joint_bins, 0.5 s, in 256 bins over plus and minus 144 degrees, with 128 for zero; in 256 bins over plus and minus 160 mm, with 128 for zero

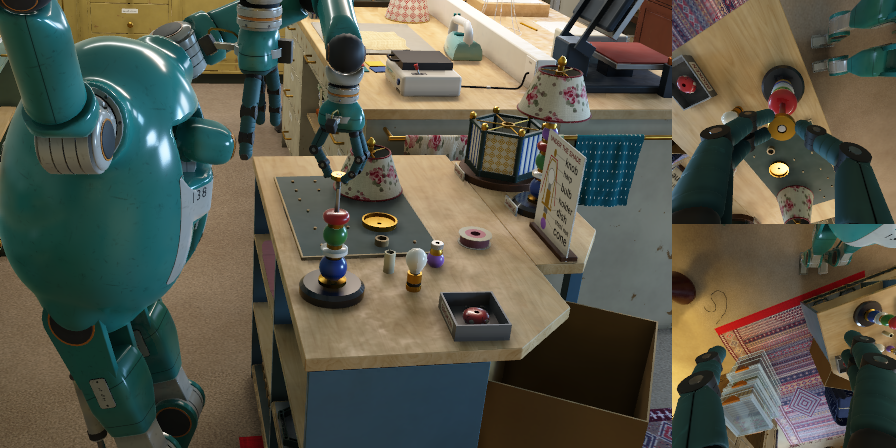R joints 13 147 13 103 -31 90 112, 308 -315 1248, 0 0 -100, 0 100 0, 126, tips 0 -75 146, 12 74 147, -12 74 147. L joints 113 59 -91 115 -71 77 -116, 381 112 1030, 0 0 -100, -98 20 0, 23, tips 0 20 145, 12 -18 147, -12 -21 146. Torso joints 485. Base. Camera 542 -1457 1651, -9 90 -42, 99 13 6

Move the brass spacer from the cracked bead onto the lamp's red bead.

128 128 128 128 128 128 128 255 128 128 128 128 128 128 128 128 128 127 128 128 128 127 127 128 16 128 128 128 128 128 128 128 128 128 128 128 128 128
